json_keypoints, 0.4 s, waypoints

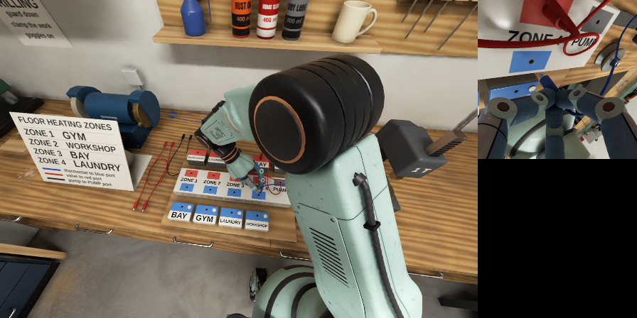R 312 182 131, -24 -64 -73, -11 -73 67, 0, tips 0 -10 147, 7 2 144, -7 1 144. Base. Camera 41 219 675, 57 7 -82, 13 -99 0
{"arm": {"points": [341.1, 258.3, 218.5, 313.5, 189.3, 123.8, 311.2, 174.6, 137.3], "thumb": [0.0, -10.0, 147.1], "index": [6.6, 1.8, 144.3], "middle": [-7.3, 0.6, 144.3]}, "base": [0.0, 0.0, 0.000]}

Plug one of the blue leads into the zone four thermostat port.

{"arm": {"points": [344.1, 264.3, 203.1, 315.7, 192.6, 110.6, 313.5, 178.3, 124.5], "thumb": [0.0, -5.5, 145.1], "index": [-5.6, -2.5, 136.5], "middle": [4.8, -2.3, 137.2]}, "base": [0.0, 0.2, 0.000]}
